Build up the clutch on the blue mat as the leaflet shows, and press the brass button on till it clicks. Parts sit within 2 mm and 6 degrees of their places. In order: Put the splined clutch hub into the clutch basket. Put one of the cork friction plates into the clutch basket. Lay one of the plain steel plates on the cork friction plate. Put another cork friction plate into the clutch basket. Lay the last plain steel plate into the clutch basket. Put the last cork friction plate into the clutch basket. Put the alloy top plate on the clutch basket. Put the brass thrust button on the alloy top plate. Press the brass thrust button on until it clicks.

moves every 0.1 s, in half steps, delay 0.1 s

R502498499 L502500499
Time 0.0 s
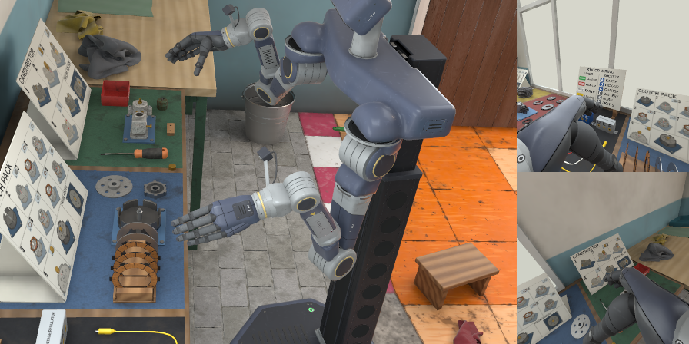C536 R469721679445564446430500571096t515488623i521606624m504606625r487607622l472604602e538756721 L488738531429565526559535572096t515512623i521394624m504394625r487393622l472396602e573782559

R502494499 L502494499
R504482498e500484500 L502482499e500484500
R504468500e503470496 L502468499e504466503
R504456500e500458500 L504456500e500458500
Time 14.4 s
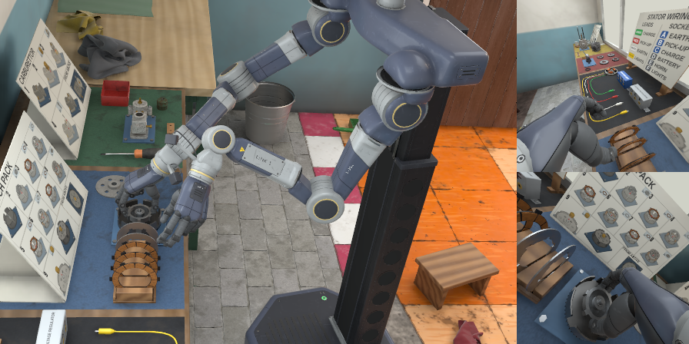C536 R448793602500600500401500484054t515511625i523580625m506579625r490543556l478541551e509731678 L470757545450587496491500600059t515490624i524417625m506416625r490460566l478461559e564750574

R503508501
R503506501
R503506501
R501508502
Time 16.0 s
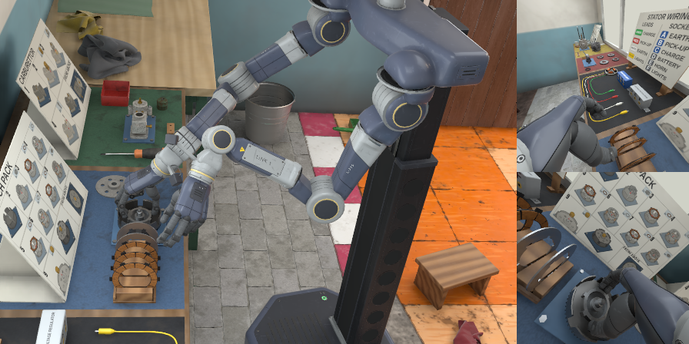C536 R448792602500600500401500484061t515508625i523584625m506582625r490543556l478541551e509732677 L470758545450587496491500600059t515490624i524417625m506416625r490460566l478461559e564750574

R503456501t500501500m500502500r500498504l500499503
R503460501r500497505l500499503
R503476501r500499506l501499506
R503490501l500500504
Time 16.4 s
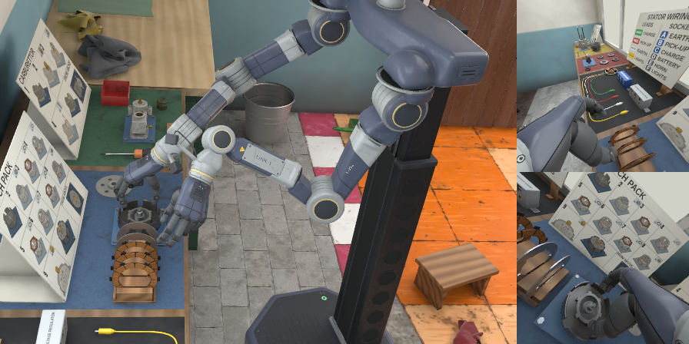C536 R448784602500600500401500484061t515508625i523584625m506585625r490540560l478540554e507729679 L471757545450587496491500600059t515490624i524417625m506416625r490460566l478461559e564750574

Rr500500504l500500503
Rl500500502
R501500502
Rt500498500i499503501m500495499
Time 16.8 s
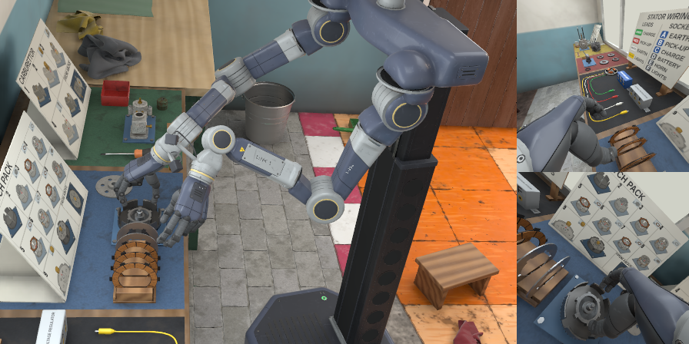C536 R448783602500600500401500484061t515508625i523584625m506585625r490540565l478540558e507729679 L470758545450587496491500600059t515490624i524417625m506416625r490460566l478461559e564750574

Rt500492501i497510501m499479490
Rt500485500i494517500m499465472r500500501l501499501
Rt501482498i494517497m500466457
Ri495511497m501480464
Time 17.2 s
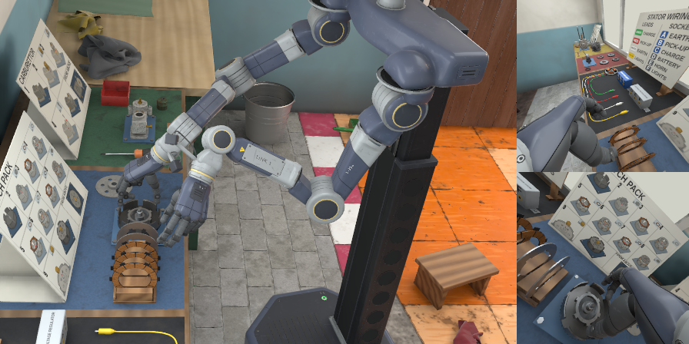C536 R448784602500600500401500484065t514497625i519598626m505556607r490540565l479539559e507729679 L471757545450587496491500600059t515490624i524417625m506416625r490460566l478461559e564750574

hold
Rm501498493
Rm500500495
Rm500500496
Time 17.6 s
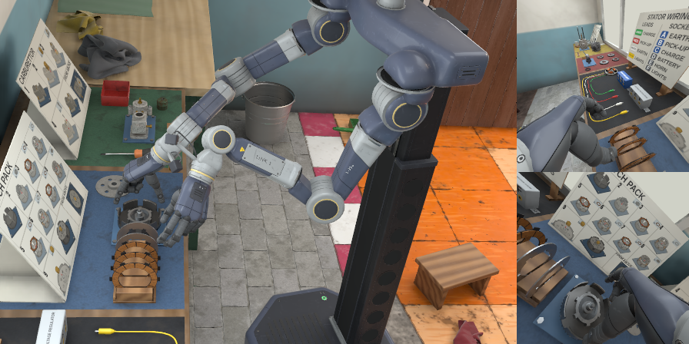C536 R448784602500600500401500484071t515488623i515605623m506543578r490540566l479539560e507729679 L471757545450587496491500600059t515490624i524417625m506416625r490460566l478461559e564750574

hold
hold
R497478508t500502501i500498501 L502502504t500498500i500501500m500501500
R492458520501498502500t500505502i500495502 L499504507t500491500i500504500m500504500r500500499
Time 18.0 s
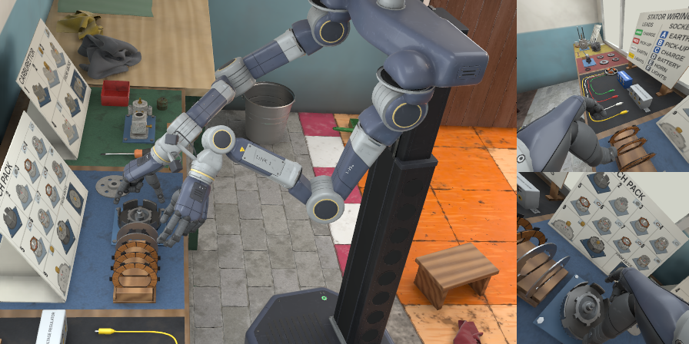C536 R448783603500600500401500484071t515488623i515605623m506544575r490540566l479539560e507729679 L470758545450587496491500600059t515490624i524417625m506416625r490460566l478461559e564750574

R480460546498496510500 L498506510t500496500i500503500m500503500r499500500
R468474570495496521500t500506501i500494501e516510568 L497508513t500495500i500505500m500505500
R463492581495496525500t500506502i500493502m500500499e529518575 L497512517t500498500i500505500m500505500
R461506582495494525500t500502500i500499500m500500499e537522569 L496514520t500496500i500505500
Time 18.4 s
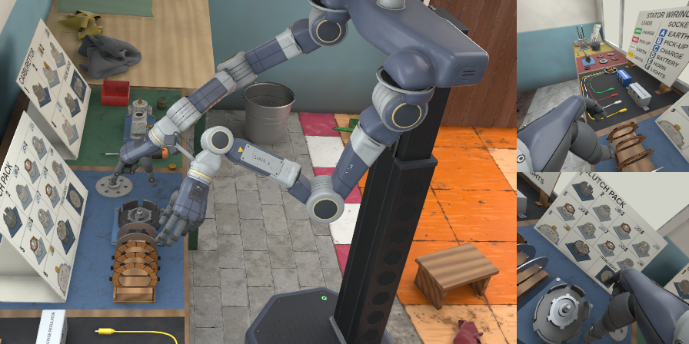C536 R442776614489599498402489482063t515494625i515599626m506544575r490540566l479539560e508729689 L470760547450587496491500600049t515484624i523421625m506420625r490460566l478461559e564750574

R460516581495494525500t500502500i500497500m501500500e542524562 L494516519i500505500m500505500
R460520581495496525500i500500499m500500501e545522554 L494518519t500496500i500505500m500505500
R462524580495496525500e545520545 L494518519t500496500i500505500m500505500
R464524576496496522500t499503499i499501498 L493520517t500496500i500505500m500505500
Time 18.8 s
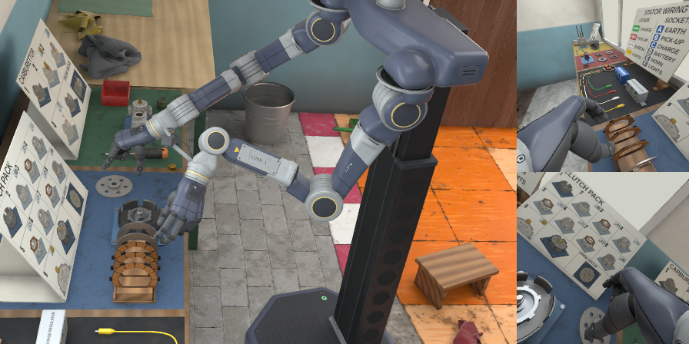C536 R431780632471595493407470479056t515497625i515592627m506544574r490540566l479539560e517734703 L468764552450587496491500600038t515480624i523427625m506426625r490460566l478461559e564750575

R472520561496496515500t500502499i500498498 L491520518t500496500i500505500m500505500
R481514543499498507500t500503499 L490522516t500496500i500505500m500505500
R491508522500500504500t500504500i500500499 L491522513t500496500i500505500m500505500
R498502505i500499500m500500499 L492520511t500495500i500505500m500505500
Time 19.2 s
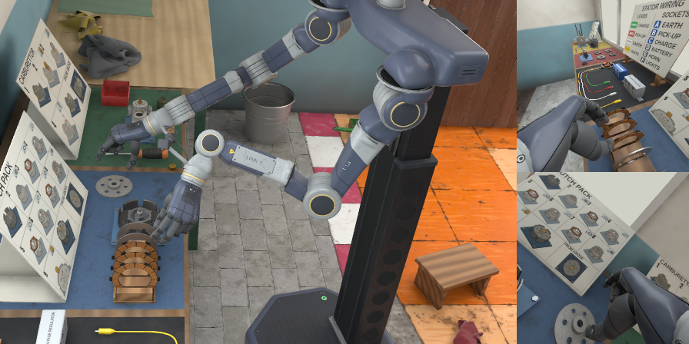C536 R425784644462592491411461477052t515500624i515591625m506544575r490540566l479539560e524737709 L465769556450587495491500600027t516475625i523433625m506432625r490460566l478461559e563749577

Rt500511501i500491501m500500498r500500498l500500499 L493518508t499495500i500504500m500505500
Rt500503500i500498500m500500499r499500500l500501500 L494516505t499495500i500504500m500504500
Rt500507500i500493500m500500499r500500499l500500499 L496514504i500501500m500501500
Rt500496499i500504498m500500501r500500501l500500501 L496512502t501491498i500505499m500504499r501500499l501500499
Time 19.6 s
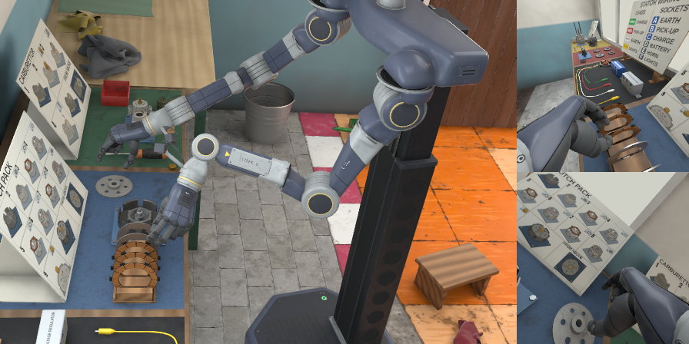C536 R425784644461592491411460478043t515507625i515586626m506544573r490540565l479539559e525738709 L463773557450587496491500600016t515470625i523439626m506438625r490460566l478461559e562749577

Rt499496499 L497508499t500498500i500501500m501501500r501500500l501500500
L497506499t501494498i500503499m500503499r500500499
Rt500498500 Lt500502501i500498501m500499501r500500501l500500501
Rt501500500 Li500498500
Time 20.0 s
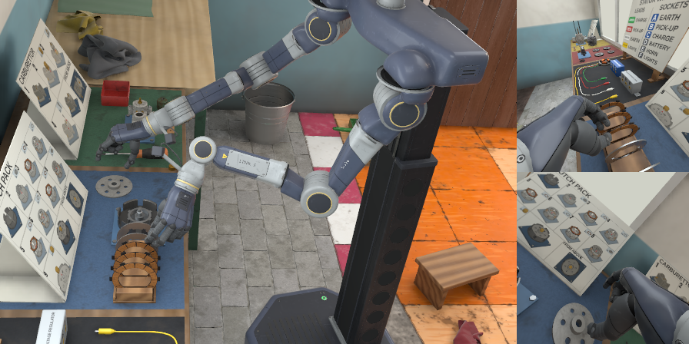C536 R425784644461592491411460478048t514504624i515589624m506544574r490540566l479539560e525738709 L462775558450587496491500600009t516464623i523441625m506440625r490460566l479461559e562749577

hold
hold
hold
hold
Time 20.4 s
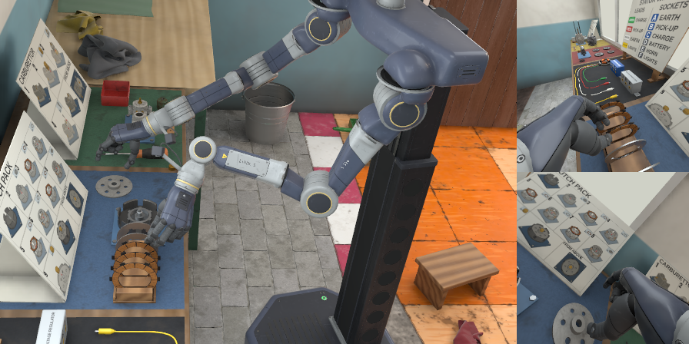C536 R425784644461592491411460478047t515504624i515589624m506544574r490540566l479539560e525738709 L462775558450587496491500600013t515467625i524439625m506439626r490460567l479461560e562749577

R502498499 L500510496
L495522494
L491526496
L492522497
